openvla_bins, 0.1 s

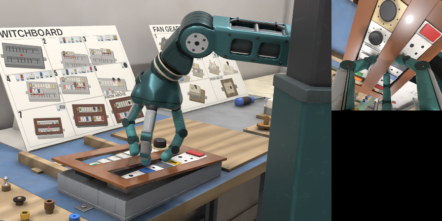R -30 81 868, -14 98 15, 77 20 -60, 50, tips 0 -36 152, 28 16 152, -27 16 152. Base. Camera 340, 4 -97 -23

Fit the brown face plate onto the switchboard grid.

128 128 128 128 128 128 92 128 128 128 128 128 128 127 129 128 128 128 128
